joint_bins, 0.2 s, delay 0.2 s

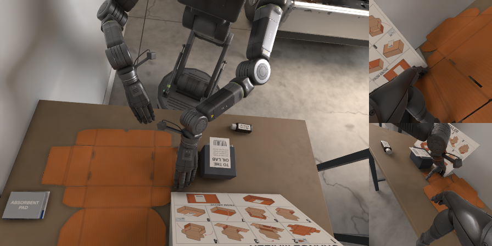R joints 56 23 -49 83 62 -70 -5, 548 -51 860, -9 8 -99, 66 75 0, 96, tips 15 -12 123, 21 104 125, 4 107 125, -13 107 122, -28 104 102. L joints 64 13 -56 49 24 -63 54, 700 162 803, 3 -4 -100, -95 -32 -1, 96, tips 16 28 114, 21 -121 115, 4 -124 115, -13 -119 115, -28 -112 96. Torso joints 276. Base. Camera 876 175 1570, -42 -8 -90, -39 92 10

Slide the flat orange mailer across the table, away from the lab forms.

128 128 128 128 128 128 128 255 128 128 128 128 128 128 128 128 128 128 128 128 128 128 128 125 131 128 139 126 123 132 255 128 128 128 128 128 128 128 128 128 128 128 128 128 128 128 128 128 128 128
